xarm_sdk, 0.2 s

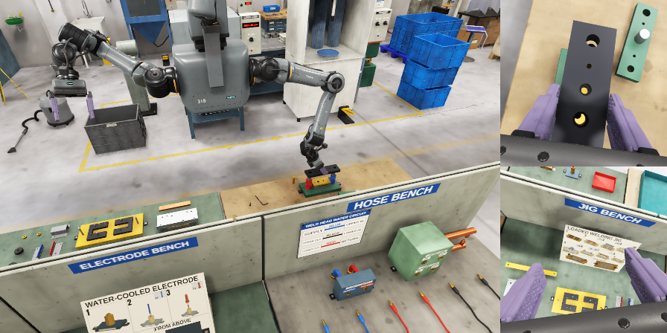R 301 -521 1603, 59 -1 -81, 34 -90 26, 94. L 135 559 1000, -1 55 -83, 100 1 0, 56. Base. Camera 1314 -128 2072, -77 17 -62, 24 97 -3
right.set_servo_cartesian([300.8, -520.7, 1602.7, 162.0, -31.9, 30.7])
right.set_gripper_position(850)
left.set_servo_cartesian([135.2, 558.9, 999.7, -179.9, -33.5, 90.5])
left.set_gripper_position(506)
base.move(0.0, 0.0, 0.0)

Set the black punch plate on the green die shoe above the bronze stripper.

right.set_servo_cartesian([301.0, -520.3, 1602.5, 162.0, -32.0, 30.7])
left.set_servo_cartesian([136.3, 558.8, 990.0, -180.0, -33.8, 90.6])
left.set_gripper_position(415)
base.move(-0.1, -0.1, 0.0)
